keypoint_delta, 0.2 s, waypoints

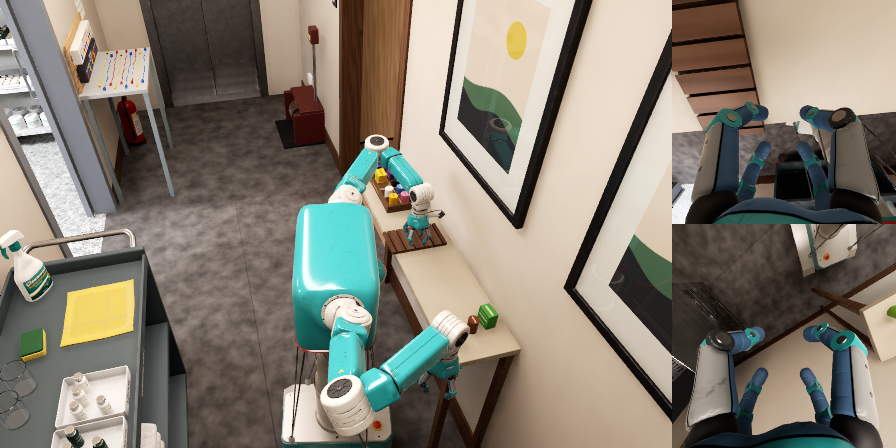R 256 1147 724, 0 100 -1, 91 0 42, 59, tips 0 -36 123, 36 0 123, 0 36 123, -36 0 123. L 302 1300 1448, 1 100 0, 80 -1 -60, 50, tips 0 32 123, 31 0 123, 0 -31 124, -32 0 123. Base. Camera 2276, 0 65 76, 100 1 0

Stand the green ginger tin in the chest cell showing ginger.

R500499500495501499504501502t500501500i500500500m500500500r500500500 L516504436508500504489500491t500500500i499500500m500500500r500500500 B499500500
